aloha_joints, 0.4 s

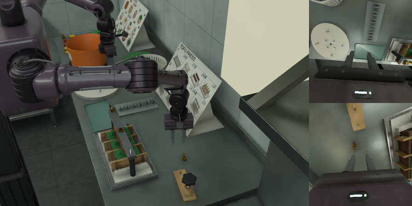R joints 92 20 -126 72 -57 12 72, 556 -154 100, 0 0 -100, -96 29 0, 31. L joints 122 67 -131 117 -74 5 -44, 409 320 232, 0 0 -100, 0 -100 0, 40. Torso joints 883. Base. Camera 124 -1076 1008, 28 77 -58, 94 -35 -2
[2.126, 1.164, -2.292, 2.040, -1.292, 0.092, -0.761, 0.36, 1.609, 0.343, -2.200, 1.252, -0.987, 0.216, 1.254, 0.28, 0.883, 0.000, 0.000, 0.000]

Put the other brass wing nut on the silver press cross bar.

[2.129, 1.167, -2.291, 2.043, -1.295, 0.093, -0.760, 0.36, 1.478, 0.309, -2.194, 1.035, -0.942, 0.233, 1.132, 0.28, 0.882, 0.000, 0.000, 0.000]
